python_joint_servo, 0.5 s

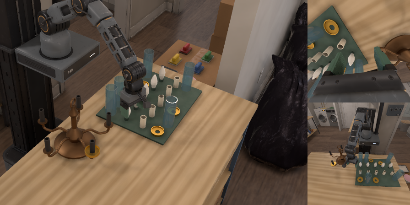R joints 16 45 82 0 51 0, 586 -147 164, 4 -1 -100, -27 -96 0, 77. Torso joints 588. Base. Camera 1191 -1239 1259, -33 69 -64, 87 49 9
arm.servo_j([0.272, 0.794, 1.424, -0.004, 0.887, 0.009])
arm.gripper.move(0.077)
torso.move(0.588)
base.move(0.000, 0.000, 0.000)

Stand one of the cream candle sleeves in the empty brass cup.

arm.servo_j([0.127, 0.905, 1.396, -0.004, 0.835, 0.014])
